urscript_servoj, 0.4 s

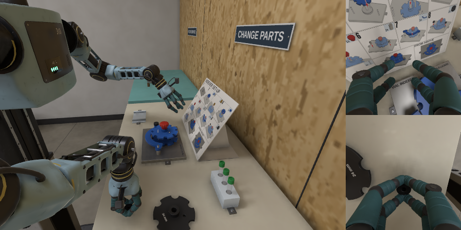R joints 44 58 -93 121 45 -69 -107, 291 -195 886, 0 0 -100, -100 1 0, 0, tips 19 -2 130, 19 5 130, -19 4 130, -19 -3 130. L joints 6 50 -20 112 -137 55 -81, 523 251 1016, 59 -25 -77, -38 -92 0, 31, tips 19 24 131, 19 -23 131, -19 -24 131, -19 23 131. Torso joints 870. Base. Camera 384 -578 1378, 11 89 -44, 99 -13 -1
servoj([0.7715, 1.0080, -1.6314, 2.1080, 0.7848, -1.2038, -1.8659]) # right
rq_move(255) # right
set_thumb([0.019, -0.002, 0.130]) # right
set_index([0.019, 0.005, 0.130]) # right
set_middle([-0.019, 0.004, 0.130]) # right
set_ring([-0.019, -0.003, 0.130]) # right
servoj([0.1036, 0.8707, -0.3562, 1.9611, -2.3946, 0.9662, -1.4120]) # left
rq_move(185) # left
set_thumb([0.019, 0.024, 0.131]) # left
set_index([0.019, -0.023, 0.131]) # left
set_middle([-0.019, -0.024, 0.131]) # left
set_ring([-0.019, 0.023, 0.131]) # left
set_torso([0.870])
set_base([0.000, 0.000, 0.0000])

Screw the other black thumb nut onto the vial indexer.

servoj([0.7954, 1.0368, -1.6147, 2.1653, 0.8151, -1.2421, -1.8641]) # right
set_thumb([0.018, 0.003, 0.128]) # right
set_index([0.019, -0.004, 0.126]) # right
set_middle([-0.019, -0.004, 0.126]) # right
set_ring([-0.019, 0.005, 0.127]) # right
set_thumb([0.019, 0.023, 0.131]) # left
set_index([0.019, -0.023, 0.132]) # left
set_middle([-0.019, -0.023, 0.131]) # left
set_base([0.000, 0.000, 0.0001])
